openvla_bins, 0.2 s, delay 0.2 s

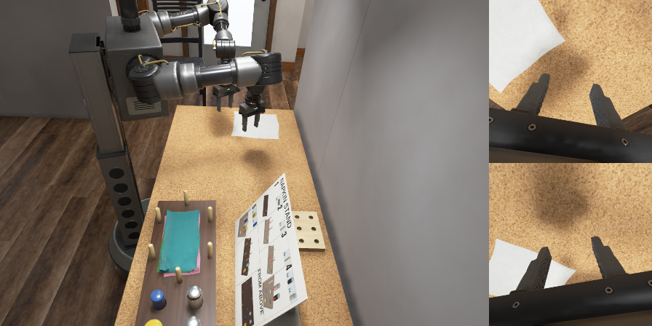R 27 -168 1390, -6 76 65, -78 36 -50, 58. L -98 -277 1505, -6 76 65, -78 36 -50, 58. Base. Camera 934, 6 -76 -65

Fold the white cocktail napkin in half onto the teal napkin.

131 125 141 127 139 138 134 142 122 147 127 139 138 134 128 128 128
